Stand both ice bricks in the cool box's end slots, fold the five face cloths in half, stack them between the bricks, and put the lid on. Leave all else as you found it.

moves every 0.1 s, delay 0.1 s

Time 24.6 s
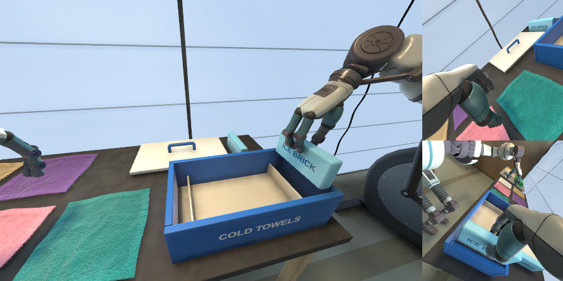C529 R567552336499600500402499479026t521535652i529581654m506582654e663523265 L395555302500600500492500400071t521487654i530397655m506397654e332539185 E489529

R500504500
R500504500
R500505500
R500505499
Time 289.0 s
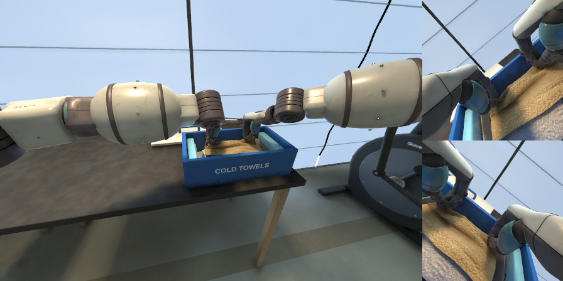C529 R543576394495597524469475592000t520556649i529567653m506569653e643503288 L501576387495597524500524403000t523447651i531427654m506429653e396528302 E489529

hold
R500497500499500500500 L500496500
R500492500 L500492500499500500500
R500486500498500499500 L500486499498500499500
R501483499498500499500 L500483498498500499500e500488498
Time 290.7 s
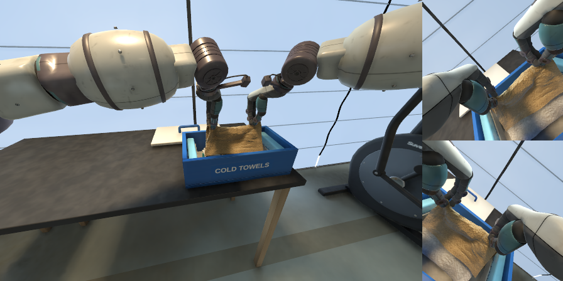C529 R544553386498600508468491594000t520556650i529567653m506569653e641491282 L502553379498600509501509400000t523447651i531428654m506429653e398515300 E489529

R502489487496500499500 L503488487496500499500
R502491486496500499500 L503491485496500499500e500490497
R503494484496500499500e506502495 L503496484496500500500e499493497
R503498483497500499500 L503498483497500500500e499495498
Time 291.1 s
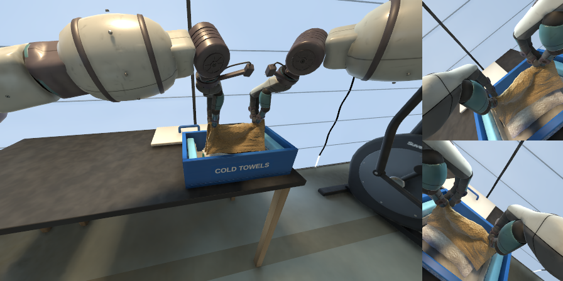C529 R546549380499600502468498595000t520556650i529567653m506569652e643490279 L503549372500600503501503400000t523447651i531428654m506429653e397512298 E489529

R504503482498500499500 L503502483497500500500
R503505483498500500500 L503505483
R503509486 L502509486
R502512490499500500500 L502512489
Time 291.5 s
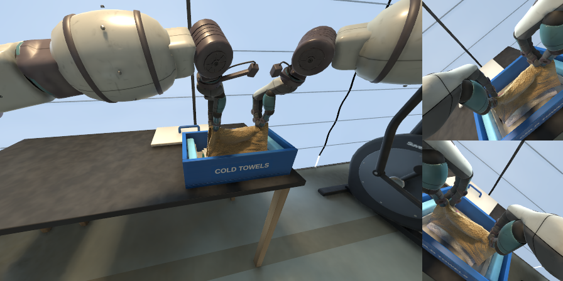C529 R547551374500600500468500595000t520556650i529567653m506569652e646492277 L504551366500600500501500400000t523447651i531428654m506429653e397512298 E489529

R501513494 L501513494
R500510497 L500511497
R500506499 L500506499
hold
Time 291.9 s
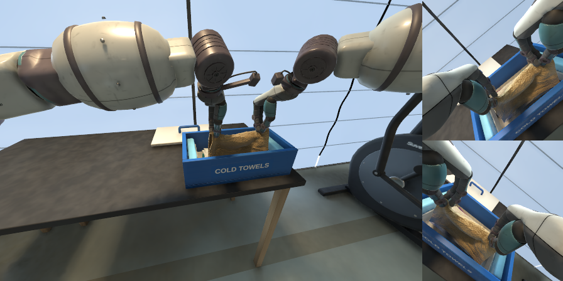C529 R547555371500600500468500595000t520556650i529567653m506569652e647494276 L505555363499600500501500400000t523447651i531428654m506429653e396514298 E489529

hold
hold
hold
R500500500
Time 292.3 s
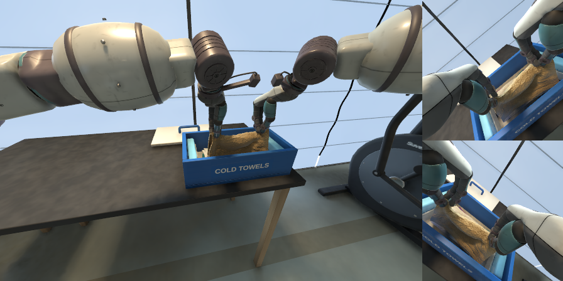C529 R547555371500600500468500595000t520556650i529567653m506569652e647494276 L505555363499600500501500400000t523447651i531428654m506429653e396515298 E489529

hold
hold
hold
hold
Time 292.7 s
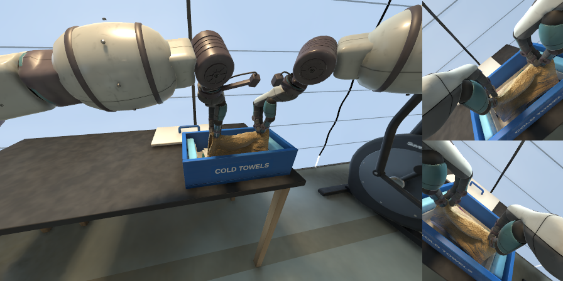C529 R547555371500600500468500595000t520556650i529567653m506569652e647494276 L505555363499600500501500400000t523447651i531428654m506429653e396515298 E489529

hold
L500500501
R500500503 L499500503
R500500506501500500500 L498500506
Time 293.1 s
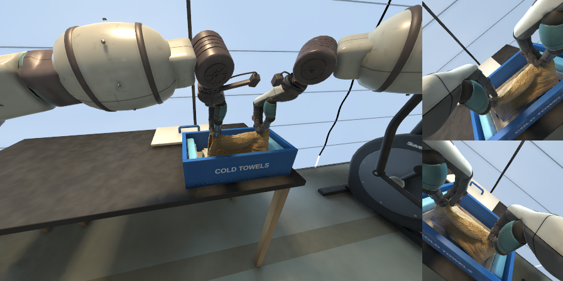C529 R547555371500600500468500595000t520556650i529567653m506569652e647494276 L505555364499600500501500400000t523447651i531428654m506429653e396515298 E489529

R499500509 L497500509501501500500
R499500512502501500500 L497501512502501500500
R499500513502501501500 L496501513e498500499
R498501513503500501500 L496501513502500500500
